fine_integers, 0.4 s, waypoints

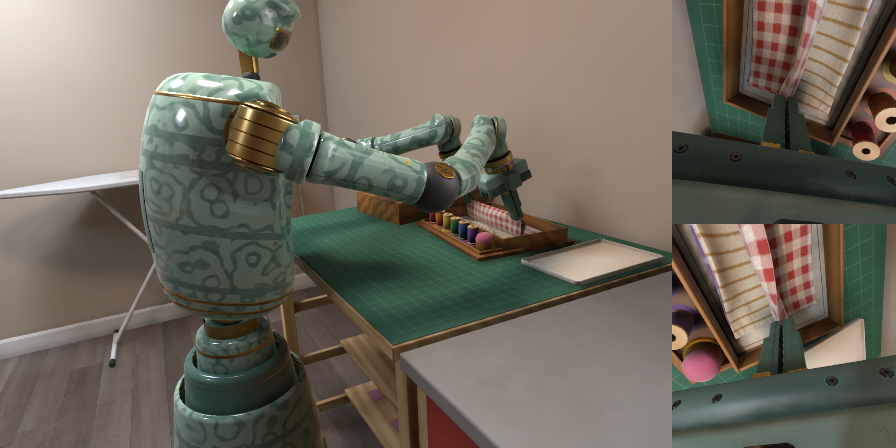R 684 -92 858, 35 -3 -94, 94 -1 35, 2. L 686 126 857, 34 -1 -94, -94 2 -34, 2. Base. Camera 24 -1026 1164, 22 94 -26, 96 -25 -8
68448,-9154,85790,20303,20009,3377,194,68611,12645,85662,-20109,20521,-3657,188,0,0,0

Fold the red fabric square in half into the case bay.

66376,-9098,83626,20680,20383,2765,80,66703,12733,83472,-20439,20860,-3137,0,-6,-3,-7
